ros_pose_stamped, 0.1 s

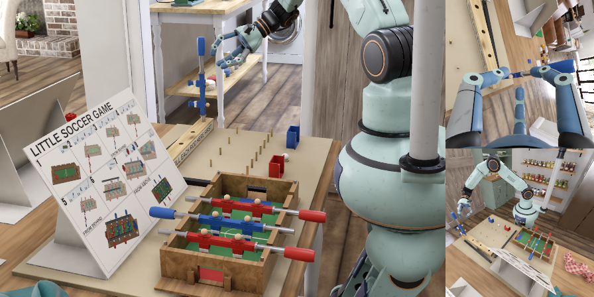R 501 -357 261, 72 43 -55, 67 -65 35, 42, tips 0 -29 147, 25 15 147, -25 15 147. Base. Camera 38 1245 661, 25 -89 -39, -96 -27 -2
pose: {position: {x: 0.5015, y: -0.3574, z: 0.2609}, orientation: {x: -0.776, y: -0.415, z: -0.474, w: 0.025}}
gripper: {position: 0.0420}
thumb: {thumb_x: 0.0000, thumb_y: -0.0289, thumb_z: 0.1466}
index: {index_x: 0.0249, index_y: 0.0148, index_z: 0.1470}
middle: {middle_x: -0.0249, middle_y: 0.0150, middle_z: 0.1467}
base: {forward: 0.0000, left: 0.0000, turn_left: 0.000}

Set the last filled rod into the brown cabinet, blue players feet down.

pose: {position: {x: 0.5009, y: -0.3566, z: 0.2426}, orientation: {x: -0.782, y: -0.310, z: -0.540, w: 0.039}}
gripper: {position: 0.0414}
thumb: {thumb_x: 0.0000, thumb_y: -0.0294, thumb_z: 0.1465}
index: {index_x: 0.0249, index_y: 0.0149, index_z: 0.1470}
middle: {middle_x: -0.0248, middle_y: 0.0150, middle_z: 0.1467}
